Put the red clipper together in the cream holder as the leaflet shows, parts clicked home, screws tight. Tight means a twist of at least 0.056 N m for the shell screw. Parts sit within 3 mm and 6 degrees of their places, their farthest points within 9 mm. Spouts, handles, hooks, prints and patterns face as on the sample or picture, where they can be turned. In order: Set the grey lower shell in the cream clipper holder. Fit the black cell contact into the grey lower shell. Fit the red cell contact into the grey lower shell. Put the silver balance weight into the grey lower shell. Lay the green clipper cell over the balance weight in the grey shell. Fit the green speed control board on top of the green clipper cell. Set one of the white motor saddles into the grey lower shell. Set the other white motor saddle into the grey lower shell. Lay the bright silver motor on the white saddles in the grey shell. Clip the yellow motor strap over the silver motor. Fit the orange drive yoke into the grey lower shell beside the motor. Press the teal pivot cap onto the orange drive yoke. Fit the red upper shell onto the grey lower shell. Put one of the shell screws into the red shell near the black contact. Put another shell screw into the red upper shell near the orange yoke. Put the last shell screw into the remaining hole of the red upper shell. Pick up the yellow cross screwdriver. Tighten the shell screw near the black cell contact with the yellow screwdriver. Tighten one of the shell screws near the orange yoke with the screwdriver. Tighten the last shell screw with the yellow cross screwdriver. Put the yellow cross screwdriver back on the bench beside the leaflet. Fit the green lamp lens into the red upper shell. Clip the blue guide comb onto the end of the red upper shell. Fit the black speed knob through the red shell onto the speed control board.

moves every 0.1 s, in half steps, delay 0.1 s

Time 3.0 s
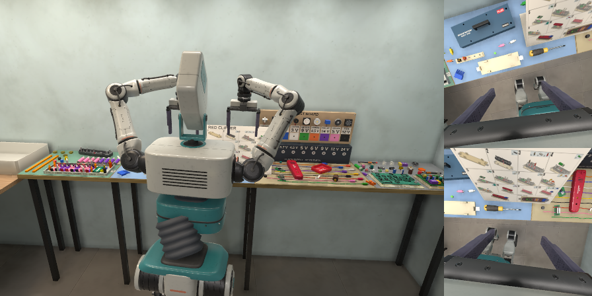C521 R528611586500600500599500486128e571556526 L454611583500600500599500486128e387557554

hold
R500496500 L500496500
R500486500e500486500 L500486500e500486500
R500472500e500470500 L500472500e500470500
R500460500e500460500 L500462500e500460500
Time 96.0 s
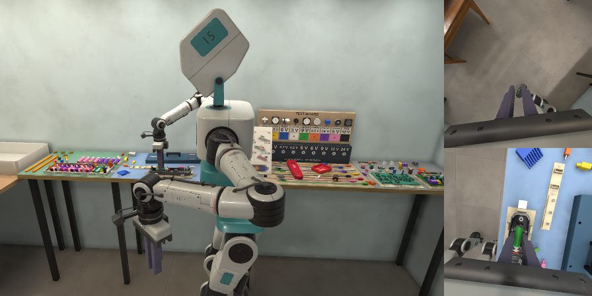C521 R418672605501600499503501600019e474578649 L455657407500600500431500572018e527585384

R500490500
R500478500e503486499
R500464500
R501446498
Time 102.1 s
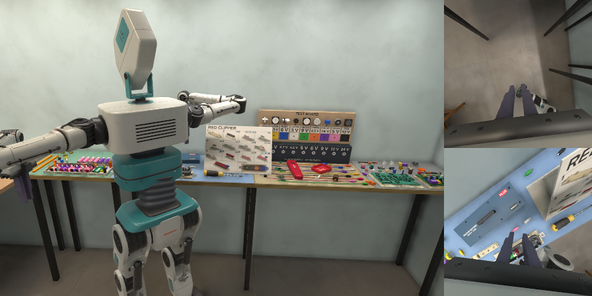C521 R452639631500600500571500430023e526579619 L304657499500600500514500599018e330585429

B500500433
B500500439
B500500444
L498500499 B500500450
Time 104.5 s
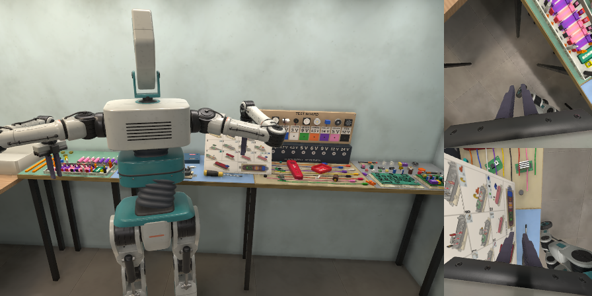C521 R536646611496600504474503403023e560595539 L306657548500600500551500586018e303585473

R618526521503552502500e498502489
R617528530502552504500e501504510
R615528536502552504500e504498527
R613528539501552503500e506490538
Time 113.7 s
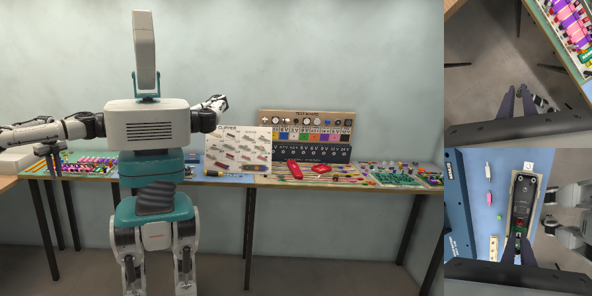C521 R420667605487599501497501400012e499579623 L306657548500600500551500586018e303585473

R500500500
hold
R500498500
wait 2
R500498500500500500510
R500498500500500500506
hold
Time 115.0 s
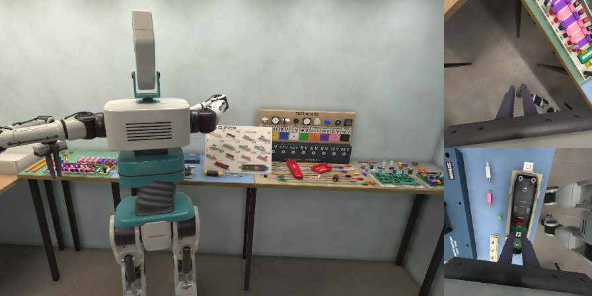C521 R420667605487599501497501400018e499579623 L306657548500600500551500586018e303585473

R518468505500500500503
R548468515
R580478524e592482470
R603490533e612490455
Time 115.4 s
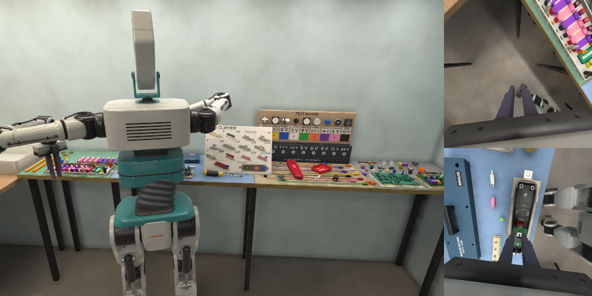C521 R425661606487599501497501400019e505576621 L306657548500600500551500586018e303585473

R612500534e616502441
R616502534e614506427
R616500534e602510419
R615500536
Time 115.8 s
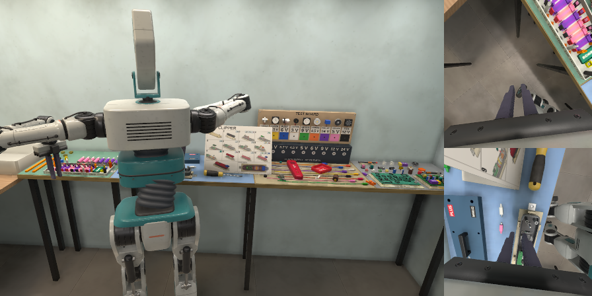C521 R446660613487599501497501400021e531575608 L306657548500600500551500586018e303586473

R618502526
R619502509
R618500492501510496500
R618500478504528493500
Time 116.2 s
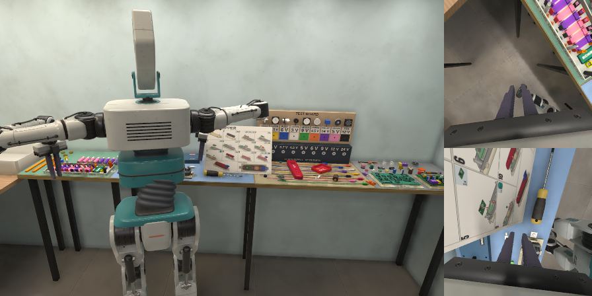C521 R475660619487599501497501400021e551579586 L306657548500600500551500586018e303585473

R620500472507544490500
R621502470507552490500
R621502470508556488500e515534366
R622500468508556488500
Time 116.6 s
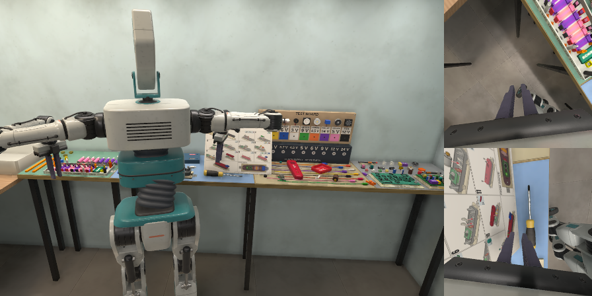C521 R502660614493599508468505405021e561586557 L306657548500600500551500586018e303585473

R621500473507556490500
R625502475507556490500e484514401
R623500481512556493500e477518405
R623500488518554498500e469524410
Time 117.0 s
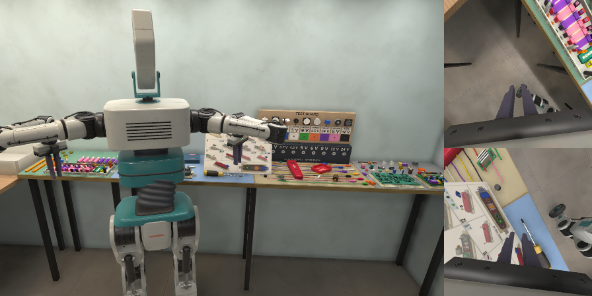C521 R529660608505599514432514428021e559591531 L306657548500600500551500586018e303585473

R623500496522552503500e466526425
R624498498522552503500e469526441
R624498501522552503500e474526459
R624498501524552504500e478526471
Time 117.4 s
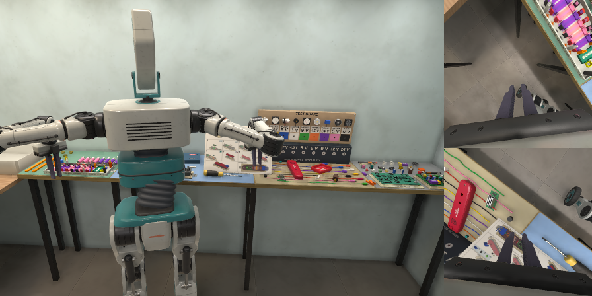C521 R553660606510596524411520459021e552597513 L306657548500600500551500586018e303585473

R624498501525552502500e484524484
R625498499523550501500e489526495
R627498501522550503500e494528506
R626498502522552503500e500526514
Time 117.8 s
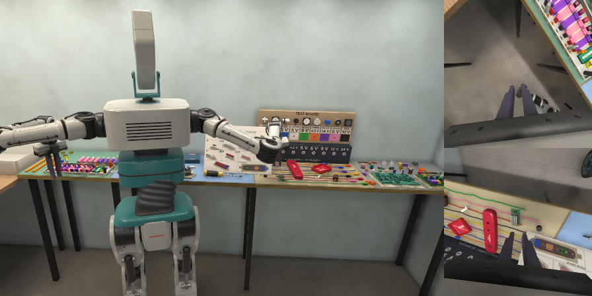C521 R584659606521591536402520505021e549603509 L306657548500600500551500586018e303585473

R624498501523552501500e504522522
R625496499525552502500e507520529
R625496499524552504500e512518539
R624496501522550503500e517512547
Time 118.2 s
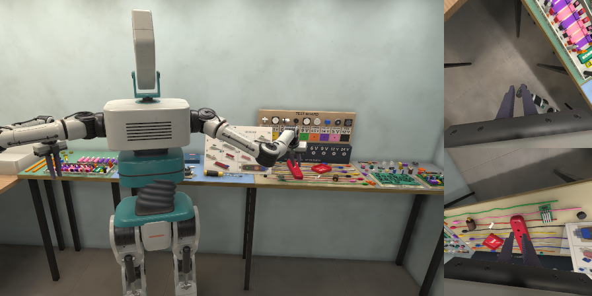C521 R612659605533585541412512546021e549608514 L306657548500600500551500586018e303585473

R607502502519546501500e515510546
R579514500516536498500e509512537
R551524503511524498500
R528532504506510499500
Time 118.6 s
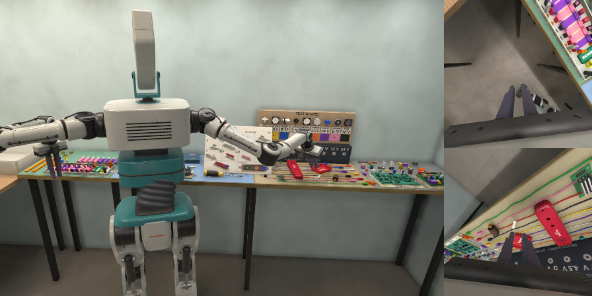C521 R635661604545580540432501573021e552610524 L306657548500600500551500586018e303585473

R512534503
R503532502
R501522503
R499510502
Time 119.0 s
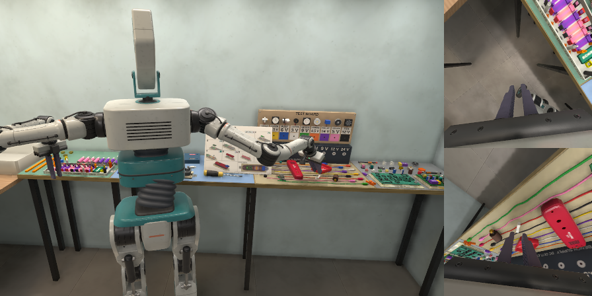C521 R639668604547579540435500576021e552612527 L306657548500600500551500586018e303585473

hold
R500500500
hold
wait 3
R503510499500502500500
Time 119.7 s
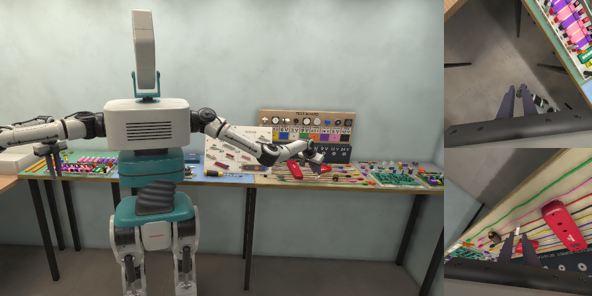C521 R639669605547579540435500576021e552613527 L306657548500600500551500586018e303585473

R504520501
R504524501
R502520501e497514508
R501512498500502500500
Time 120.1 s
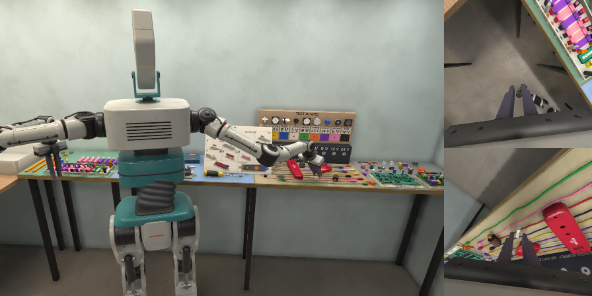C521 R640673605547579539436500577021e552613528 L306657548500600500551500586018e303585473

R501504498
hold
R499500502500500500494
hold
hold
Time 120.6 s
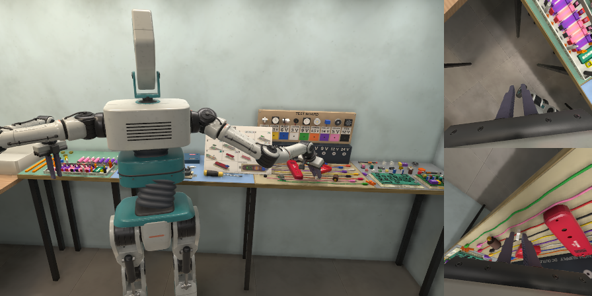C521 R640674605547579539437500577021e552615529 L306657548500600500551500586018e303585473

hold
R500500500500500500494
R500500500500500500495
R500500500500500500496
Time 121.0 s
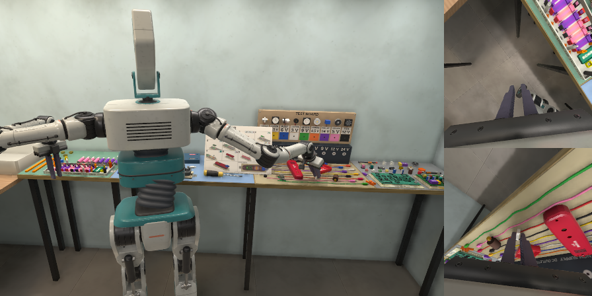C521 R640674605547579539437500577010e552615529 L306657548500600500551500586018e303585473

hold
R500500500500500500497
hold
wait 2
R501484498
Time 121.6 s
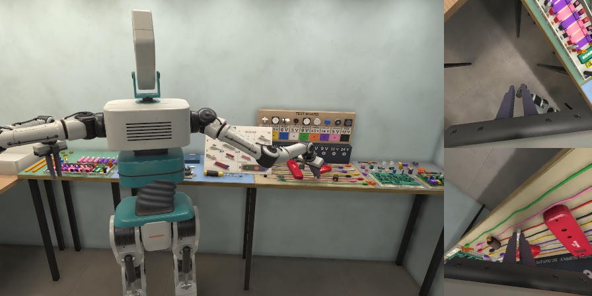C521 R640674605547579539437500577008e552615529 L306657548500600500551500586018e303585473

R501464498
R500442500
R499424502e507476490
R486420500e503480485
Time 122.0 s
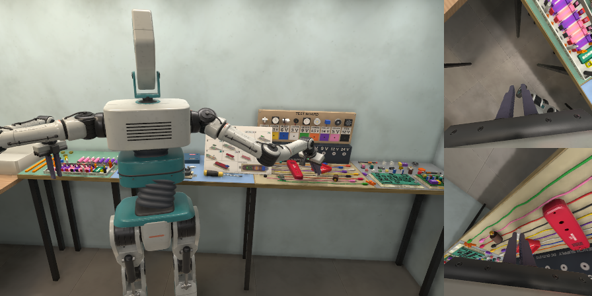C521 R640667604547579539436500577008e553612527 L306657548500600500551500586018e303585473

R468426498e498484474
R433450499e486498457
R400474498e474510445
R382490496e467516442
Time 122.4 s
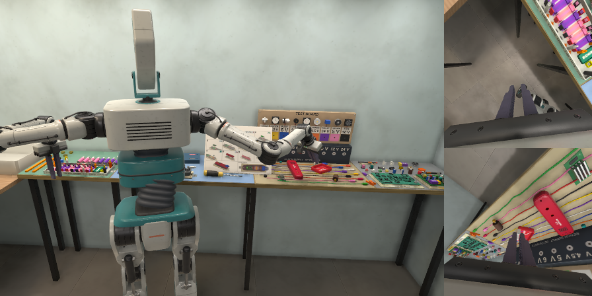C521 R632652604548579539437500577008e552609521 L306657548500600500551500586018e303585473

R377498497e465518448
R376504499e471506454
R376504499e483468450
R374502498e498430453
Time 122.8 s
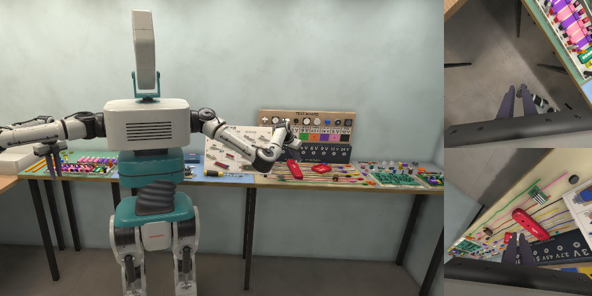C521 R609650604548578539437500577008e545612509 L306657548500600500551500586018e303585473

R374504498496494502500e505426467
R380506497481476499500e512438489
R390508496464456496500e523444513
R397508496455442492500e532442531
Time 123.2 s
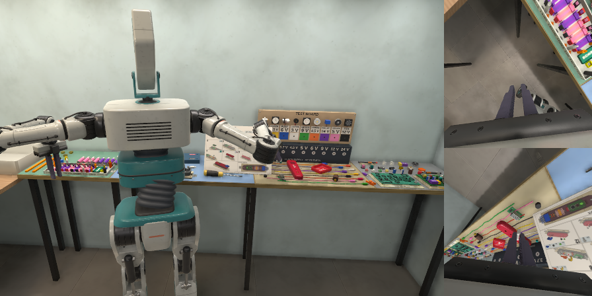C521 R579650603546580538431506572008e545598502 L306657548500600500551500586018e303585473

R400506496451436491500e539442550
R401504494448434492500e543450569
R404504496446434491500e546462593
R407504503448434492500e545476609
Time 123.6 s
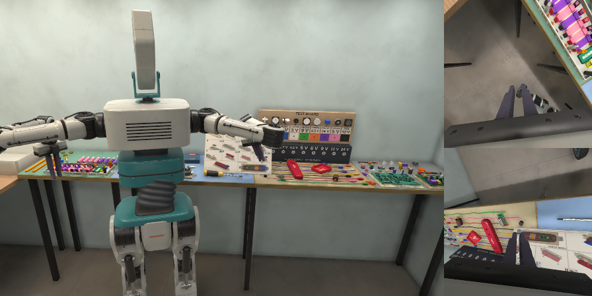C521 R556651601538589526409531527008e553586512 L306657548500600500551500586018e303585473

R407504510450432496500e536484623 Le499494502
R408502518454430501500e526494628
R410502524457430507500
R412500530457430510500
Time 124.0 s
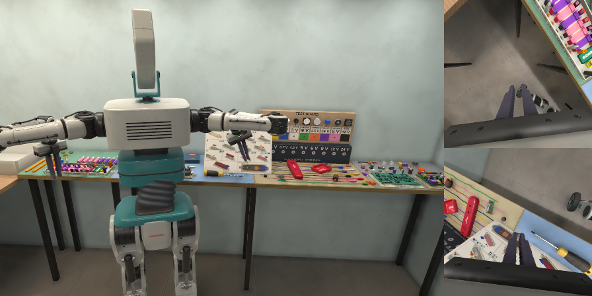C521 R536652603533594510413534465008e561582539 L306657548500600500551500586018e303584473

R413502533457430510500
R412502538459430511500
R412500538460430514500
R413498536462428518500
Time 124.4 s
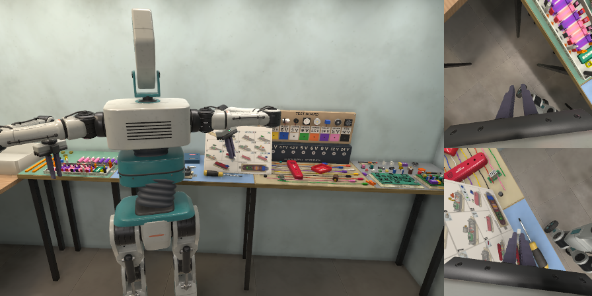C521 R516652610525597493444509418008e558582569 L306657548500600500551500586018e303584473

R413500533466428523500
R411500525468428527500
R407500513471428533500
R406500497474430538500
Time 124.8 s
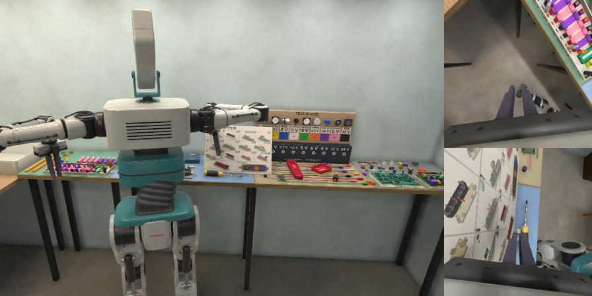C521 R499652617519596479489481402008e548583591 L306657548500600500551500586018e303584473

R403498486478432540500
R401498479478434543500e460508543
R403498476477434545500e455512542
R405498477478432543500e450520543
